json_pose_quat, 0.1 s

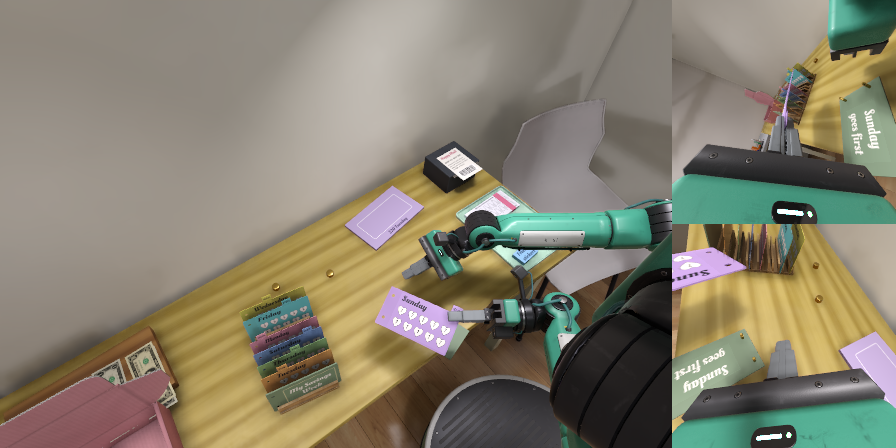R 490 70 74, 33 70 -64, 94 -18 29, 0. L 327 96 140, 62 78 -9, 14 -22 -97, 1. Base. Camera 134 478 983, 52 -31 -80, -59 -81 -6
{"right": {"position": [0.490, 0.070, 0.074], "rotation": [0.154, -0.658, -0.621, -0.398], "gripper": 0.000}, "left": {"position": [0.327, 0.096, 0.140], "rotation": [0.605, -0.720, 0.156, -0.301], "gripper": 0.001}, "base": [0.000, 0.000, 0.000]}

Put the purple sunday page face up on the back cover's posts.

{"left": {"position": [0.305, 0.060, 0.109], "rotation": [0.614, -0.697, 0.234, -0.287], "gripper": 0.000}}
